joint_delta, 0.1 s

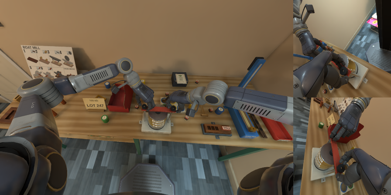R joints 56 92 -106 113 80 -38 7, 428 -112 210, 1 -1 -100, 59 81 0, 34, tips 15 23 124, 23 71 125, 6 72 125, -10 41 60, -22 40 54. L joints 32 78 -89 84 111 -75 -69, 429 43 210, 0 1 -100, 44 90 1, 33, tips 16 -22 124, 24 -71 125, 6 -70 125, -10 -41 60, -22 -40 55. Torso joints 642. Base. Camera 107 6 715, 60 5 -80, 8 -100 0

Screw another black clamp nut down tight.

R501447556433680413174499t500500500i500500500m500499500r500499503l501499503 L554512480579454602674500t499499500i500500500m500500500r500502504l501500504 T496 B500500500
